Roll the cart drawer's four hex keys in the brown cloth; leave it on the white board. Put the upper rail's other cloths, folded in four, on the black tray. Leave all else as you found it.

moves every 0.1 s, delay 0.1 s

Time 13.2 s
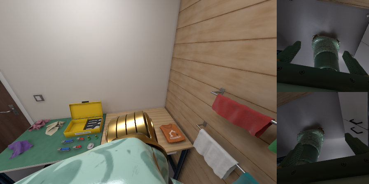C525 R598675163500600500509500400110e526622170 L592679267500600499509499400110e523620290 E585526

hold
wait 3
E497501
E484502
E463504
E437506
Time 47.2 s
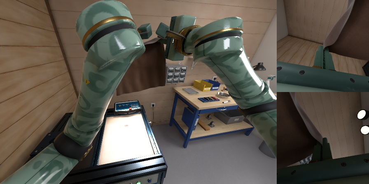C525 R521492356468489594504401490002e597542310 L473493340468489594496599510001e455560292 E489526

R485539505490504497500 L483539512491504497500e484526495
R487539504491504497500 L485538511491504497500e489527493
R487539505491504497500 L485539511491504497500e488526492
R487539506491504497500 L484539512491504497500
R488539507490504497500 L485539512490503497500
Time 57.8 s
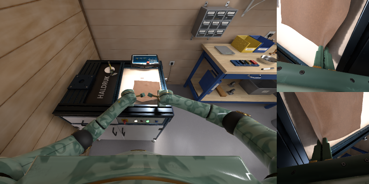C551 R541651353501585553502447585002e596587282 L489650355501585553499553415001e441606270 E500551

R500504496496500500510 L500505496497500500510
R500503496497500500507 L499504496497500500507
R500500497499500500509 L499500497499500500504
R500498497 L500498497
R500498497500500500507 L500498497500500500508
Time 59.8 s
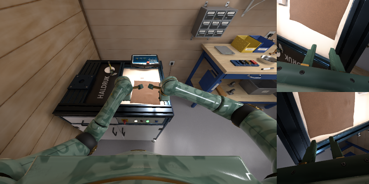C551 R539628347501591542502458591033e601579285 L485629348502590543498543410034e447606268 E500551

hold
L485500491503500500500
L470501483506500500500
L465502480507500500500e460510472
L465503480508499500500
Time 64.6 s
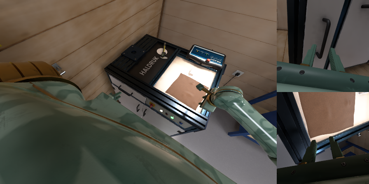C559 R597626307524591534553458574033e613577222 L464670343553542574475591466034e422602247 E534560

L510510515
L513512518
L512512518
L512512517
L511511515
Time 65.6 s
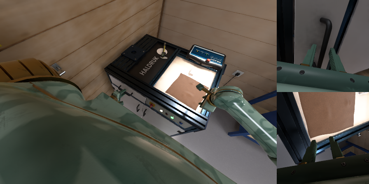C559 R597626307524591534553458574033e613577222 L472678355553542574475591466034e431608260 E534560

L500499500500500500492
hold
L500500500500500500492
hold
L500500500500500500492
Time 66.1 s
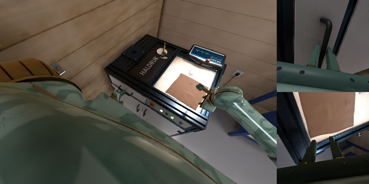C559 R597626307524591534553458574033e613577222 L472678355553542574475591466018e431608260 E534560

hold
L499500499500500500495
hold
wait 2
L497500496
L494500492
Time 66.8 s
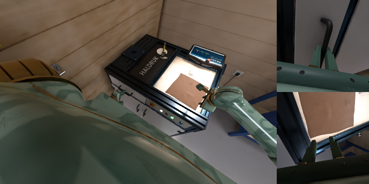C559 R597626307524591534553458574033e613577222 L472678355553542574476591466011e431608260 E534560

L491500489
L490500487
L491500488
L492500490
L493500490
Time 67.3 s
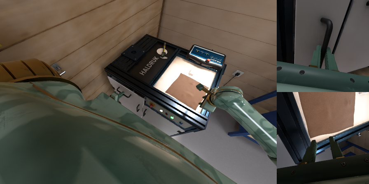C559 R597626307524591534553458574033e613577222 L469678351553542574476591466011e429607256 E534560

L493500491
L495500493
hold
hold
hold
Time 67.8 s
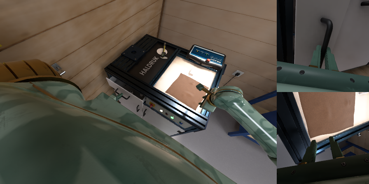C559 R597626307524591534553458574033e613577222 L466678347553542574476591466011e428606253 E534560

L493500491
L487500483
L484500478
L484500478
L485500479
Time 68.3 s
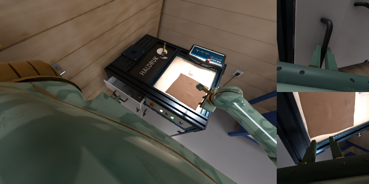C559 R597626307524591534553458574033e613577222 L461678340553542574476591466011e427605248 E534560

L485500480
L485500480
L486500481
L491500488
hold
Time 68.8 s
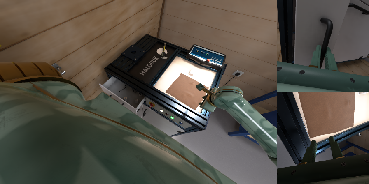C559 R597626307524591534553458574033e613577222 L454678330553542574476591466011e425601241 E534560

hold
L495500493
L490500487
L487500483
L488500483
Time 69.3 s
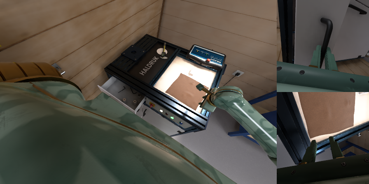C560 R597626307524591534553458574033e613577222 L451678326553541574476591466011e424600239 E534560

L488500483
L488500484
L488500484
L488500484
L488500484
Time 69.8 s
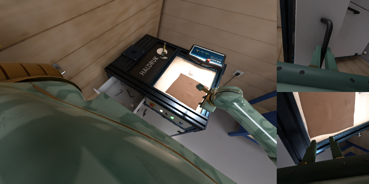C559 R597626307524591534553458574033e613577222 L445678317553541574476591466011e423597234 E534560

L488500484
L488500484
L489500485
L493500490
hold
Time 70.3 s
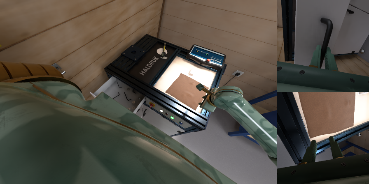C559 R597626307524591534553458574033e613577222 L439678309553541574476591466011e422594231 E534560

hold
L497500496
L494500492
L492500489
L492500489
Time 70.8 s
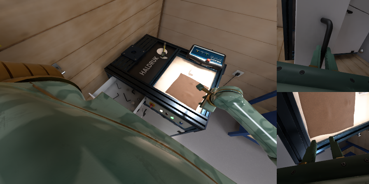C560 R597626307524591534553458574033e613577222 L438678307553541574476591466011e421594230 E534560

L492500489
L492500490
L492500490
L493500491
L495500494
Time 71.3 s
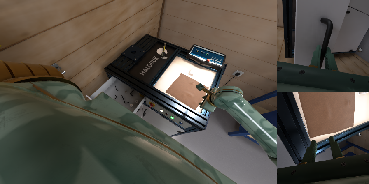C559 R597626307524591534553458574033e613577222 L434678302553541574476591466011e420592229 E534560

hold
hold
hold
L495500495
L492500490
L490500488
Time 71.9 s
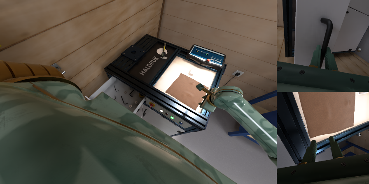C560 R597626307524591534553458574033e613577222 L432678300553541574476591466011e420592228 E534560

L491500488
L491500489
L492500490
L494500493
hold
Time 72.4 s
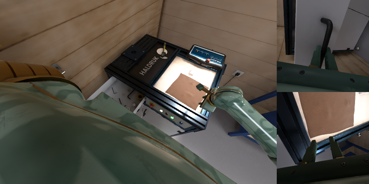C559 R597626307524591534553458574033e613577222 L428678294553541574476591466011e419590228 E534560

hold
hold
L496500496
L493500492
L491500489
L492499490
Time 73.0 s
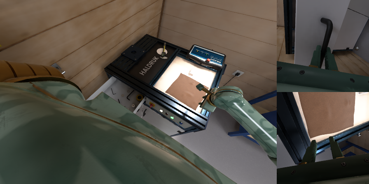C559 R597626307524591534553458574033e613577222 L426678292553541574476591466011e418590227 E534560

L492499490
L493499491
L495499495
hold
hold
hold
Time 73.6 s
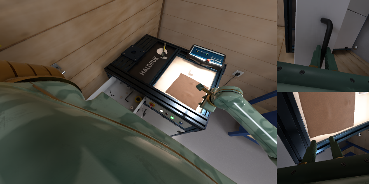C559 R597626307524591534553458574033e613577222 L424678288553542574476591466011e417589227 E534560

hold
L499499499500500501511
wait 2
L501500500
L501500501500500500511
L501500501
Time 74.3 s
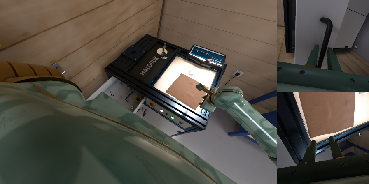C559 R597626307524591534553458574033e613577222 L424678288553542574475591466022e417589227 E534560

L500500500
L497497495
L493493491
L490491489
L491490491
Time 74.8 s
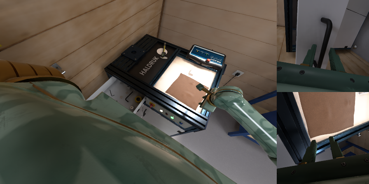C559 R597626307524591534553458574033e613577222 L422676286553542574476591466033e417587226 E534560

L494482496498500502500
L497474501496500503500
L499470503495500503500
L499469504495500503497e496471480
L499469504495500503500e499473482
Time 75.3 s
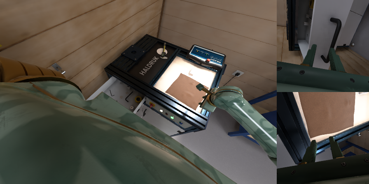C559 R597626307524591534553458574033e613577222 L419665285551548571472588461033e414576217 E534560

L499470504496500503500e511481481
L499470503496500503500e525491480
L499472503496500503500e528496483
L499483502497500502500e517499491
hold
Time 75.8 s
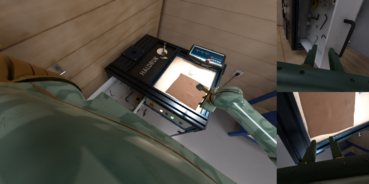C559 R597626307524591534553458574033e613577222 L419649287547558566466581453030e421567206 E534560

hold
L500500500
hold
B505497499
B513491498
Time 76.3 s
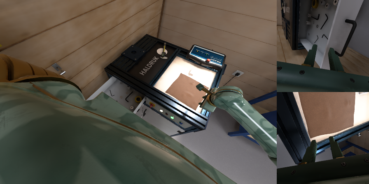C559 R597626307524591534553458574033e613577222 L419647287547559566466581452030e423567206 E534560

B521485498
B526482497
B527482497
B525483497
B520487498
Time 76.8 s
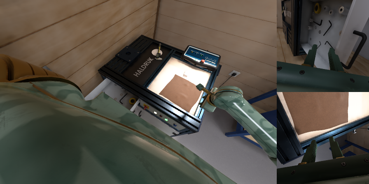C560 R597626307524591534553458574033e613577222 L418647287547559566466581452030e422567206 E534560

B512492499
hold
hold
hold
hold
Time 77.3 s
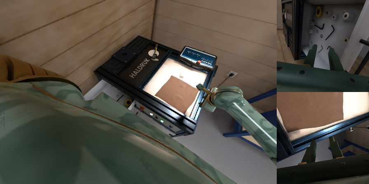C559 R597626307524591534553458574033e613577222 L419647287547559566466581452030e423567206 E534560

hold
hold
hold
hold
L500499502
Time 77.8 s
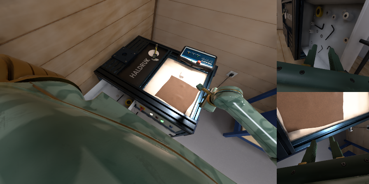C559 R597626307524591534553458574033e613577222 L419647287547559566466581452030e423567206 E534560

L499498507502499501500e499501501
L496497514504497501500e496502503
L494495522505495501500e494503504
L493494528507493502500e492503505
L492492533508491502500e491504507
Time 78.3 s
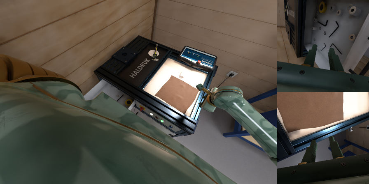C559 R597626307524591534553458574033e613577222 L417646293544556570467583455030e421568207 E534560

L490490537508489502500e490504508
L488489540507487502500e488505510
L486490540506485501500e487506512
L486492539505483500500e486507514
L487495536502482499500e486507515
